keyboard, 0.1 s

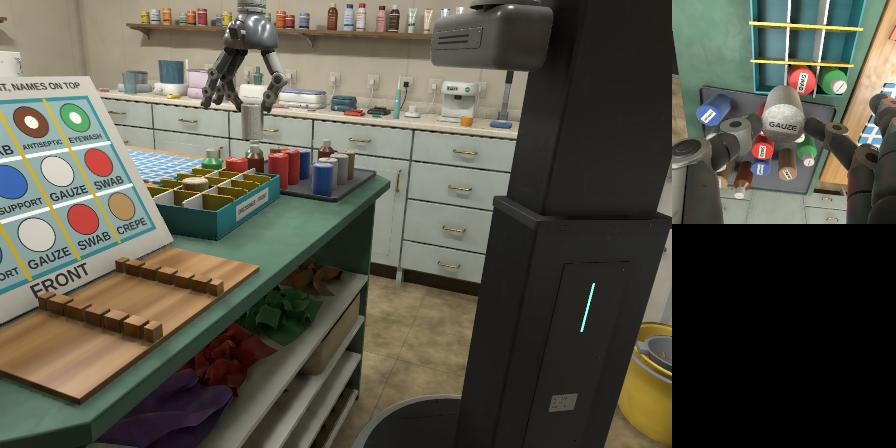R -180 92 1070, 0 100 0, -97 0 25, 41, tips 0 -34 175, 30 95 176, 0 31 177, -30 99 175. Base. Camera 1109, 2 33 95, 100 -5 0

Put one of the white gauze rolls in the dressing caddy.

> a13 f3 s18 x15
